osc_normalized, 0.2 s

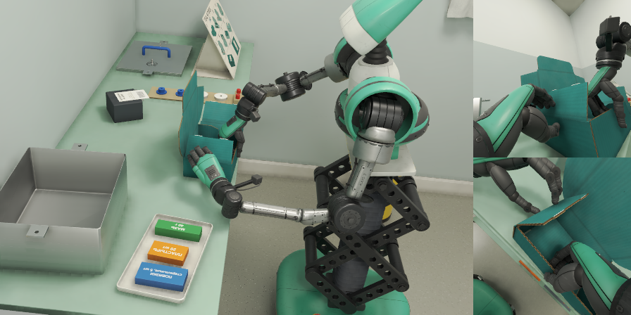R 440 11 857, -26 -4 -96, 94 19 -27, 0, tips 18 38 123, 21 51 123, 4 48 122, -12 49 121, -28 52 110. L 520 131 898, 25 -88 -41, -54 22 -81, 36, tips 11 -24 123, 20 -74 125, 4 -77 124, -12 -86 122, -28 -89 109. Base. Camera 387 1567 1814, 3 -85 -53, -99 -8 7

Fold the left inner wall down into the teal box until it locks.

[0.000, 0.000, 0.000, 0.000, 0.000, 0.000, 1.00, 0.000, 0.000, 0.000, 0.000, 0.000, 0.000, 0.000, 0.000, 0.000, 0.000, 0.000, 0.000, 0.000, 0.000, 0.000, -0.016, -0.031, 0.001, 0.138, -0.140, -0.108, 0.28, -0.007, 0.073, 0.016, 0.004, -0.052, 0.008, 0.000, -0.027, 0.004, 0.000, 0.000, 0.000, 0.000, 0.000, 0.000, 0.000, 0.000, 0.000]
